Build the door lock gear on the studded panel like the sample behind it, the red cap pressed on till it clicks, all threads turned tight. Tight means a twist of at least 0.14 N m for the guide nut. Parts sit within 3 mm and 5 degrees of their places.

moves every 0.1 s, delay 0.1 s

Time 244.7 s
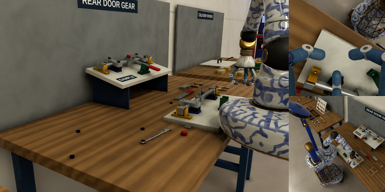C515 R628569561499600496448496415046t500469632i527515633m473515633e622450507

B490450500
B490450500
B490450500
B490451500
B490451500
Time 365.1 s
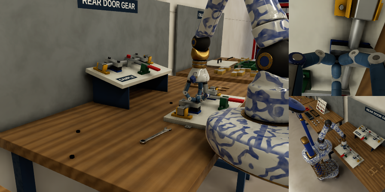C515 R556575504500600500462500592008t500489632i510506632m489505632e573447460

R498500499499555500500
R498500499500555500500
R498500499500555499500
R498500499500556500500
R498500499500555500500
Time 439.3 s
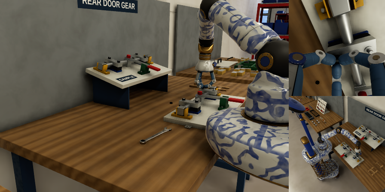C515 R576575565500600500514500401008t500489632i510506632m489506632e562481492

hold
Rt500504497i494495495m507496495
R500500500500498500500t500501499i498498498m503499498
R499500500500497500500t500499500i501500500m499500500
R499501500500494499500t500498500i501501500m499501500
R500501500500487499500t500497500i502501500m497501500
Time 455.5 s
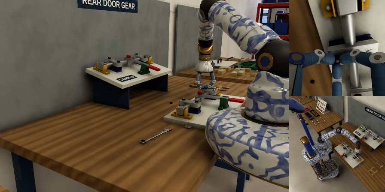C515 R575575565500600499545499411013t500486632i513508633m488507632e564480492

R500500500500447500500t500498500m498501500
R500500499500447500500t500498500i501501500
R500500499500447500500
R500499500500447500500
R500499499500447500500
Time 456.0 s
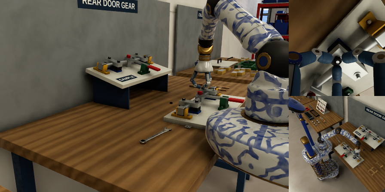C515 R575576565500600500599500489019t500483632i515509632m485509632e570477493

R500500499500446500500
R500500500500450500500
R500499500500469500500
R500500500500489500500
hold
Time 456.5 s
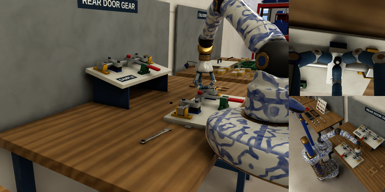C515 R575575565500600500579500562019t500483632i515509632m485509632e575475493

hold
R500500500500496500500t500503500i498499500m502499500
R501500499500493500500t500505500i496497500m504498500
R501500500500495500500m504498500
Rt500504500i496497500m504497500
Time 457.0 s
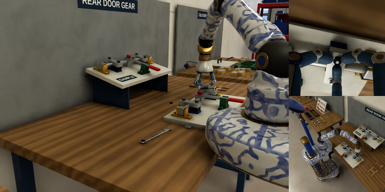C515 R576576565500600500575500567013t500486632i513508633m488507632e576475493

Rt500504500i496498500m504497500
R500500499500501500500t500499500i499500499m501500499
R500501500500504500500t500505495i491495492m509495492
R500502500500508500500t500512490i483490484m517490484
R499501500500517500500i483490485m517490485
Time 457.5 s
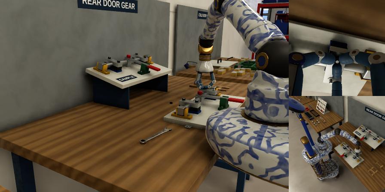C515 R576576565500600500577500564008t500488631i511506632m490506632e575475493

R499501500500525500500t500513491i482490485
R499501500500529500500t500512492i483491486m517490486
R499501500500530500500t500513491i481489484m518489484e496502500
R499501500500530500500t500514489i480489482m519488482
R500501500500529501500i480488481m520488481
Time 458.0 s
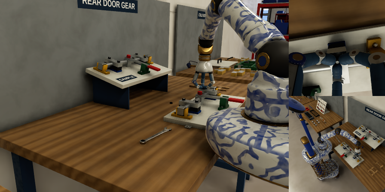C515 R575576565501600500598499522008t500489631i511506632m490506632e572476493

R500501500500524500500i479488481m521487481
R499501500500518500500t500515488i478488480m521487480
R499501500500516500500
R499501500500515500500
R500501500500515500500
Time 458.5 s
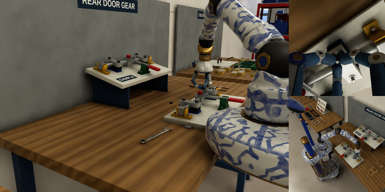C515 R575576565500600500599500483008t500489631i511506632m490506632e570477493

R500501500500515500500
R500500500500515500500
R499500500500515500500
R499500500500515500500
R500500500500515500500
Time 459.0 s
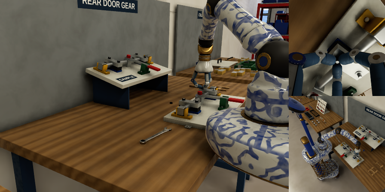C515 R575576565500600499591499458008t500489631i511506632m490506632e568478493

R500500500500515500500
R500500500500515500500
R500500500500515500500
R500501500500514500500
R500501500500509500500
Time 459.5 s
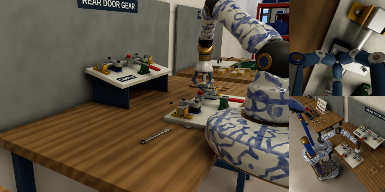C515 R575576565500600499576499435008t500489632i512506632m490507632e566479492

R500501500500504500500
hold
hold
R500501500500507500500
R500501500500513500500
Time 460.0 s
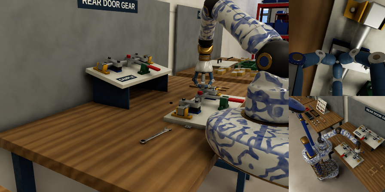C515 R575576565501600500572499430008t500489632i512506632m491507632e565479492

R500501500500510500500
hold
Ri476489479m520485479
hold
Rt500512491i481491485m516488485
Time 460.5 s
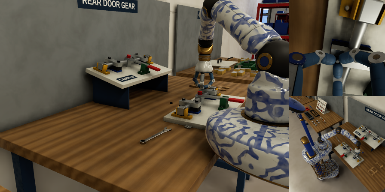C515 R575576565501600500564499423009t500489632i512506632m491507632e565479492

R500500500500499500500t500504497i493497496m506496496
R500499500500497500500t500499500i500500501m500501500
R500499500500497500500t500498500i501501500m499501500
R499497500500496500500t500497500i502501500m498501500
R496491499500490500500t500497500i503501500m497501500
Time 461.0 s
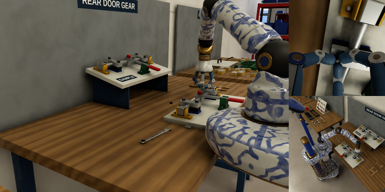C515 R575575565501600500567499426011t500487632i513506633m490508632e565479492

R493485498500482500500t500495500i505503500m494503500
R489488497500472500500t500495500i504503500m494502500
R485495496500465500500i502503500
R484500495500462500500
R484502495500462500500t500499501
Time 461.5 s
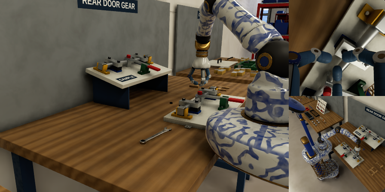C515 R570571564501600500593499464023t500481632i517509633m484510632e566474489

R484504495499462500500
R484504495499462500500
R484504495500461500500
R483504495500461501500
R483505495500462501500
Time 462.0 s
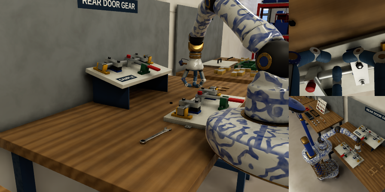C515 R561573561501600500594499535024t500480633i517510633m483510633e566473489

R484505496500462500500
R485504495500462500500
R484504495500462500500
R484504495500461500500
R484505495500461500500
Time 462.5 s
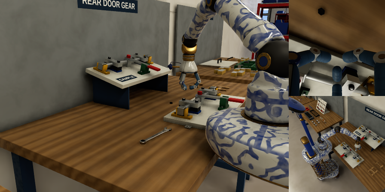C515 R552575559500600500548500588024t500480633i517510633m483510633e567474489

R484505495500462500500
R484504495500462500500
R484504495500462500500
R484505495500461500500
R484505495500461500500
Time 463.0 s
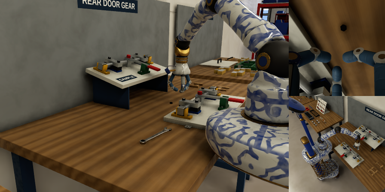C515 R544578556500600500478500598024t500480633i517510633m483510633e568475490

R484505495500462501500
R484507495500463501500
R485508495500465500500
R488509496500473500500
R493509498500484500500
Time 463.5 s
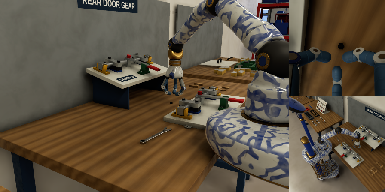C515 R535582554500600500421500562024t500480633i517510633m483510633e568478492

R498506499500493500500
hold
R500499500
hold
R500501500
